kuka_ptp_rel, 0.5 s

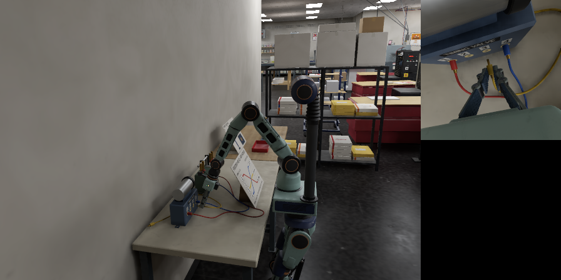R joints -20 30 -11 124 15 6 -3, 515 70 937, 35 0 -94, -1 -100 0, 15. Torso joints 429. Base. Camera -41 1718 1819, 28 -92 -27, -96 -28 -4

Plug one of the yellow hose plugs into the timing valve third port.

PTP_REL {A1 0.30, A2 2.11, A3 -0.83, A4 -4.86, A5 -0.17, A6 3.87, A7 0.27}
GRIP(0.0)
